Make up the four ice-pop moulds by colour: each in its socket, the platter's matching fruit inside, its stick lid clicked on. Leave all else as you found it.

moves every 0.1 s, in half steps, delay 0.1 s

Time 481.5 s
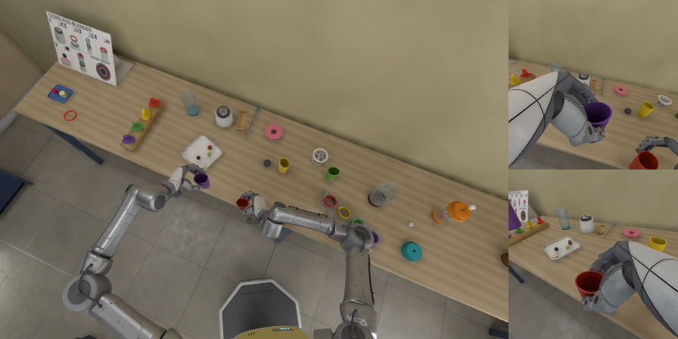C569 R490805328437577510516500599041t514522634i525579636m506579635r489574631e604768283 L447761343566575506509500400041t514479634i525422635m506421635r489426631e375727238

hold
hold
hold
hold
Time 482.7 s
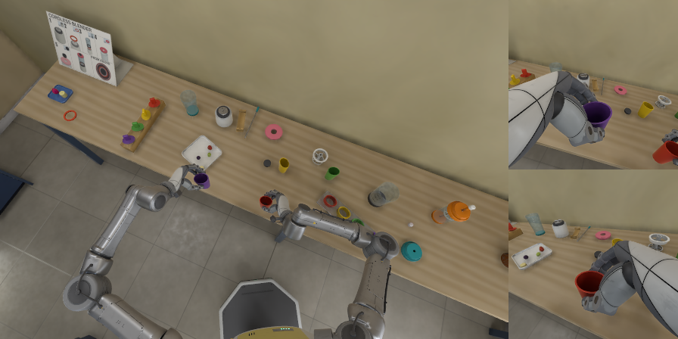C569 R520803331440577520531500595041t514522634i525579636m506579635r489574631e625764274 L448761343566575506509500400041t514479634i525422635m506421635r489426631e375727238

R606494508500516500500
R608494511500516500500
R606494510500516500500
R606494510500518500500
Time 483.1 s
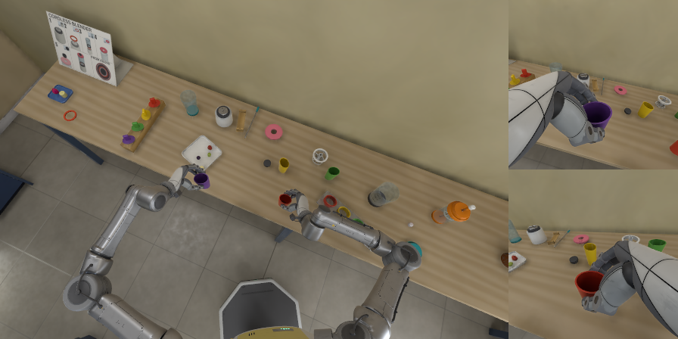C569 R543802333442577527542500591041t514522634i525579636m506579635r489574631e640758265 L448761343566575506509500400041t514479634i525422635m506421635r489426631e375727238

R606496508500518500500
R608494511500516500500
R606496510500516500500
R606496510500516500500
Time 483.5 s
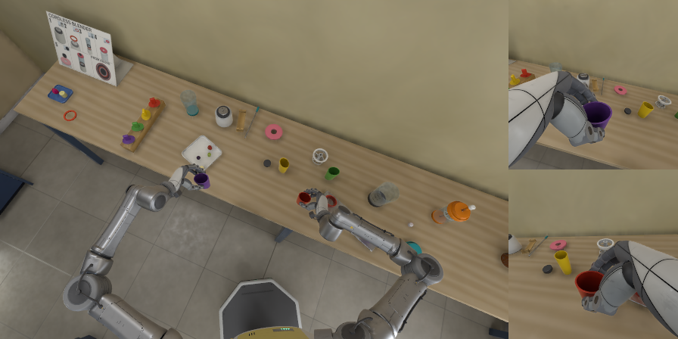C569 R565802335446577533553501585041t514522634i525579636m506579635r489574631e652750254 L448761343566575506509500400041t514479634i525422635m506421635r489426631e375727238

R606498508500518500500
R606498510500518498500
R604504510500516498500
R598508509500516500500
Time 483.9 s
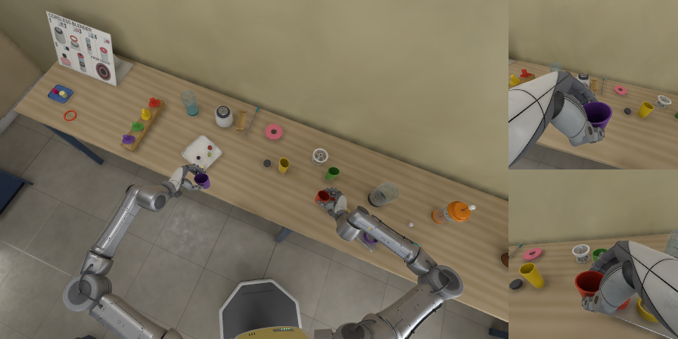C569 R588802337451577540563501577041t514522634i525579636m506579635r489574631e660742244 L448761343566575506509500400041t514479634i525422635m506421635r489426631e375727238

R578516506502514500500
R554522504502510500500
R528516500
hold
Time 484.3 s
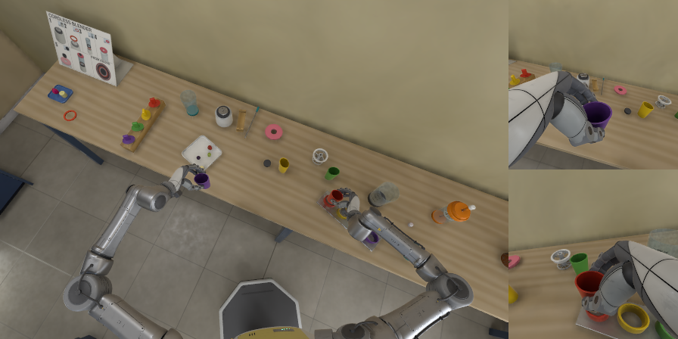C569 R603806339454577544569500572041t514522634i525579636m506579635r489574631e664738238 L448761343566575506509500400041t514479634i525422635m506421635r489426631e375727238

hold
R498498498
R498500498500502498500
R496514497499502496500
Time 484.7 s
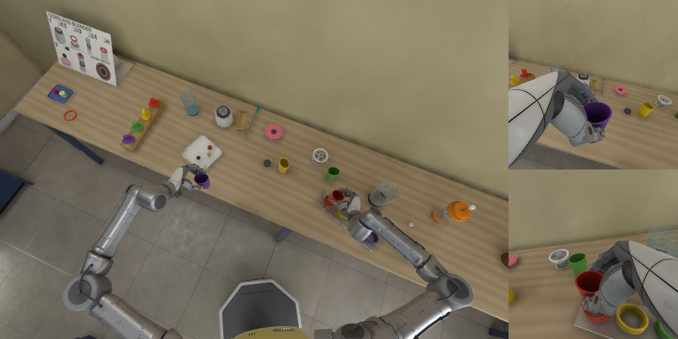C569 R603806339454577544570500572041t514522634i525579636m506579635r489574631e664738237 L448761343566575506509500400041t514479634i525422635m506421635r489426631e375727238

R494530499499502496500
R496542499
R498544498500502498500
R498532498
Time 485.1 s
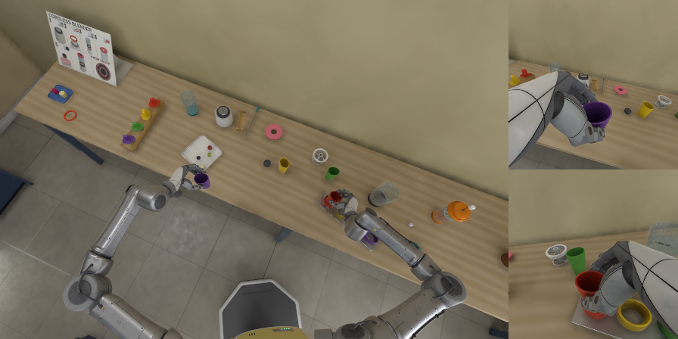C569 R603813339456578544571499571041t514522634i525579636m506579635r489574631e663743239 L448761343566575506509500400041t514479634i525422635m506421635r489426631e375727238

R498520498
hold
hold
hold
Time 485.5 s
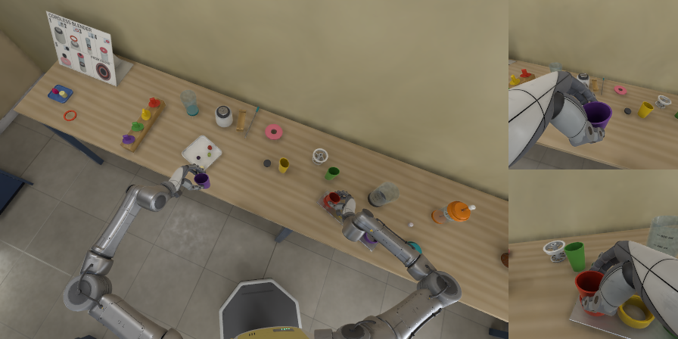C569 R602817339457578545571499571041t514522634i525579636m506579635r489574631e662747239 L448761343566575506509500400041t514479634i525422635m506421635r489426631e375727238

R500500498
Lt502494500i499503500
hold
Rt500503500i500498500m500499500
Rt500499500i500499500m500500501
Ri500501500m500501500r500501500
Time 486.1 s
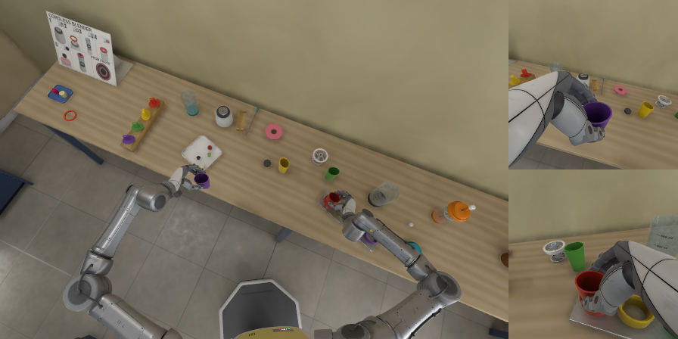C569 R602817339457578545571499571042t514521634i525579636m507579636r489574631e662747239 L448761343566575506509500400041t514478634i525421635m506421635r489426631e375727238

hold
Rt500499500i500502500m500501499r500502500
Rm500502500r500502500
Rt499495500i500505500m500505500r500505500
Rt499496500r500508500
Rr500508500
hold
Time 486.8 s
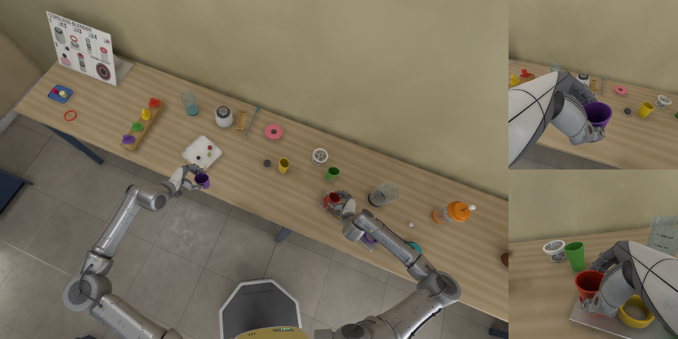C569 R602818339457578545571499571051t513517634i525584636m507584635r489580631e662747239 L448761343566575506509500400041t514478634i525421635m506421635r489426631e375727238

R500478498
R500446498
R481428507500502500500
R447434526500510500500
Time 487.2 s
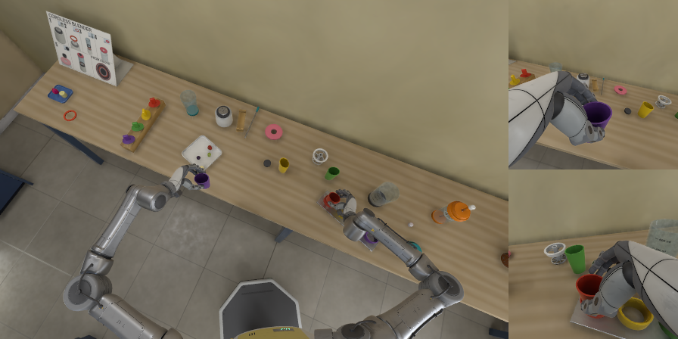C569 R602811340457578545571499570052t513516634i525585636m507585635r489585631e662742240 L448761343566575506509500400041t514478634i525421636m506421635r489426631e375727238

R418454544500516502500
R402472556502516502500
R398484559502516502500
R400488557502516500500
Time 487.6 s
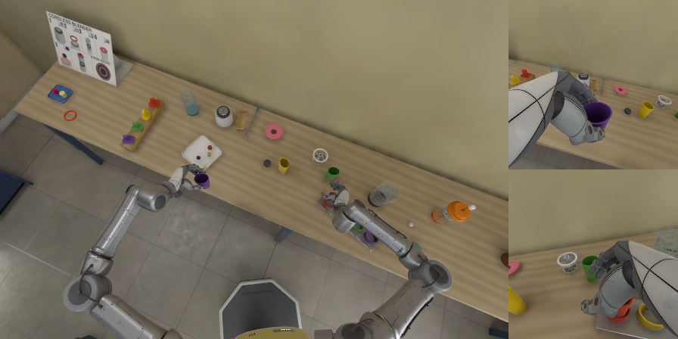C569 R588803348460578549577499564053t513516634i525585636m507585635r489585631e654749251 L448761343566575506509500400041t514478634i525421636m506421635r489426631e375727238

R401490553502518500500
R401494553502518500500
R399500553502518502500e386514583
R398504555502516502500e385482585
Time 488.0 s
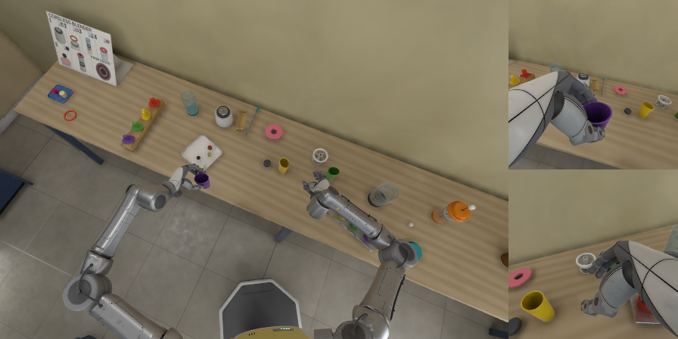C569 R568801361466577554584500554053t513516634i525585636m507585635r489585631e634759269 L448761343566575506509500400041t514478634i525421636m506421635r489426631e375727238

R411510549502514500500e393466576
R431518538500512500500e408466559
R460518522500510500500e436476537
R485506508
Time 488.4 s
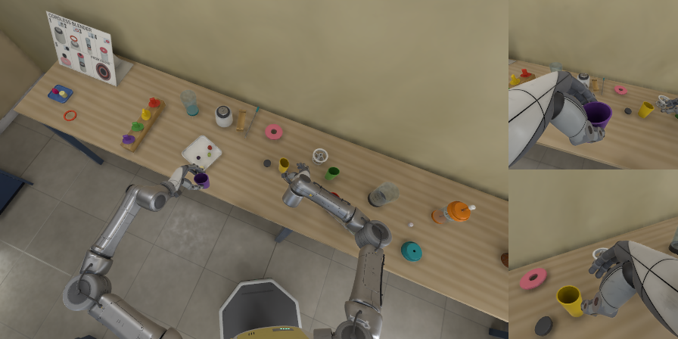C569 R550804373471577557590500545053t513516634i525585636m507585635r489585631e614754285 L447761343566575506509500400041t514478634i525421636m506421635r489426631e375727238

R500500498
hold
hold
hold
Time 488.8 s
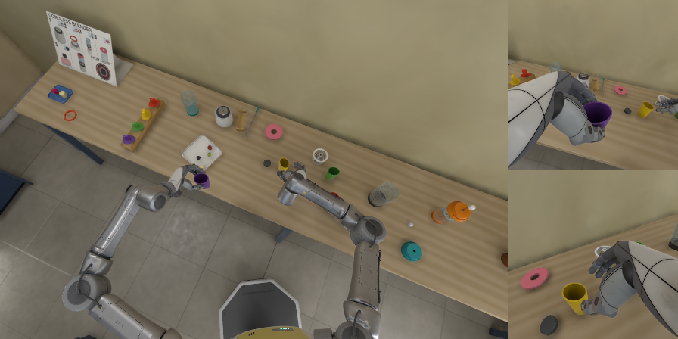C569 R548805374473577558591500543053t513516634i525585636m507585635r489585631e610753287 L448761343566575506509500400041t514478634i525421636m506421635r489426631e375727237

R494522515e478496509
R487544532500498502500e458486520
R483554542e444482524
R483552542e436486522
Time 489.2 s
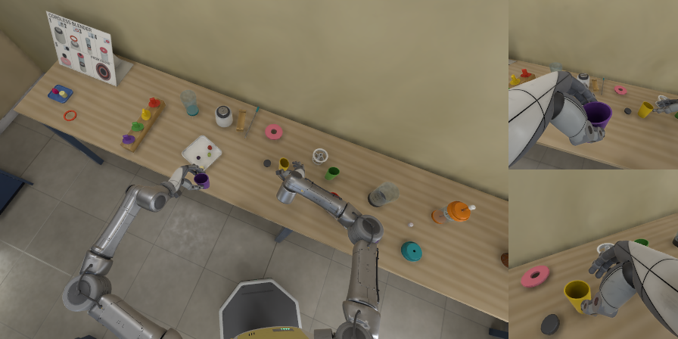C569 R546810377472577558590500543053t513516634i525585636m507585635r489585631e606751289 L448761343566575506509500400041t514478634i525421636m506421635r489426631e375727237

R487540532e443490517
R491526519e453492513
R497510508e470496508
Re483500503
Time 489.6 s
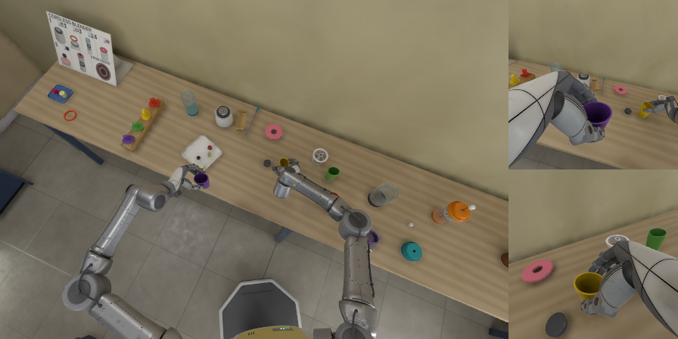C569 R543820385472577558590501543053t513516634i525585636m507585635r489585631e595748293 L447761343566575506509500400041t514478634i525421636m506421635r489426631e375727237

R502498498
hold
Rt500503500i500498500m500498500r500499500
Rt501506500i500495500m500495500r500495500
